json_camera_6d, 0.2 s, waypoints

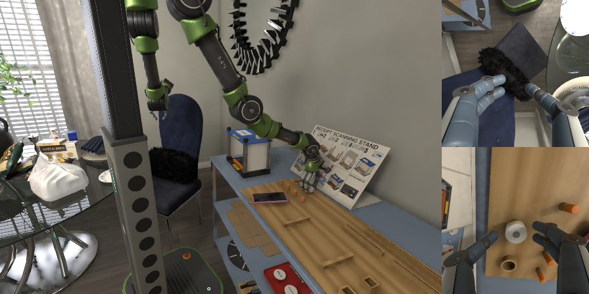R 427 189 1032, -2 95 32, -82 16 -54, 56, tips 0 -37 145, 12 36 147, -12 36 147. L -438 -208 1546, 1 94 35, -97 9 -21, 32, tips 0 25 145, 12 -25 146, -12 -25 147. Base. Camera 582, -2 -94 -34
{"right": {"position": [0.427, 0.189, 1.032], "rotation": [0.566, 0.274, -0.778, -0.824, 0.161, -0.543], "gripper": 0.056, "thumb": [0.000, -0.037, 0.145], "index": [0.012, 0.036, 0.147], "middle": [-0.012, 0.036, 0.147]}, "left": {"position": [-0.438, -0.208, 1.546], "rotation": [0.228, 0.333, -0.915, -0.974, 0.092, -0.209], "gripper": 0.032, "thumb": [0.000, 0.025, 0.145], "index": [0.012, -0.025, 0.146], "middle": [-0.012, -0.025, 0.147]}, "base": [0.000, 0.000, 0.000]}

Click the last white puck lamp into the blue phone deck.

{"right": {"position": [0.427, 0.190, 1.032], "rotation": [0.565, 0.274, -0.778, -0.825, 0.161, -0.542], "gripper": 0.053, "thumb": [0.000, -0.034, 0.145], "index": [0.012, 0.033, 0.147], "middle": [-0.012, 0.033, 0.147]}, "left": {"position": [-0.438, -0.208, 1.546], "rotation": [0.228, 0.333, -0.915, -0.974, 0.092, -0.209], "gripper": 0.033, "thumb": [0.000, 0.025, 0.145], "index": [0.012, -0.025, 0.146], "middle": [-0.012, -0.025, 0.147]}, "base": [0.000, 0.000, 0.000]}
